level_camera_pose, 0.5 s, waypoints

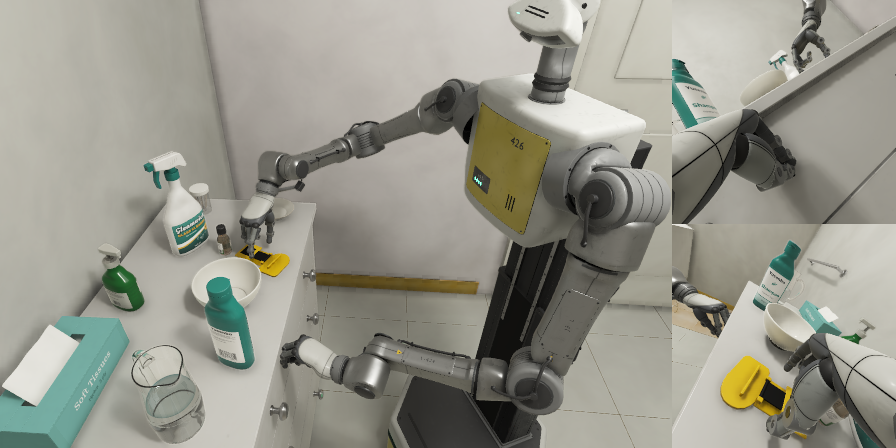R -225 759 939, -3 99 -15, -47 -15 -87, 48, tips 11 7 134, 17 95 135, 7 47 80, -11 43 71. L -134 916 683, -65 70 30, 63 71 -30, 0, tips 17 -41 134, 25 -52 135, 6 -51 134, -11 -50 129. Camera 984, -1 59 81, 100 2 0
R444690485497599485453485413048t500500500i500500500m500500500r500500500 L467729421435570530563571470000t500500500i500500500m500500500r500500500

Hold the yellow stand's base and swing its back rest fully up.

R436690488476597508452496412048m500500499r500500499 L485723426438572530565569468000t501497499i501498500m500498502r500494502
